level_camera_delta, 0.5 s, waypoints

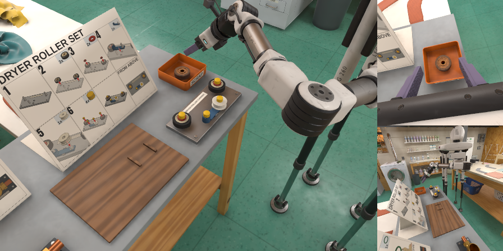R 24 612 901, -56 72 41, 58 -1 81, 71. Base. Camera 763, 0 74 67, 100 -1 0

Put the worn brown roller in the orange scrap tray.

R507495495500500500500 B500500500
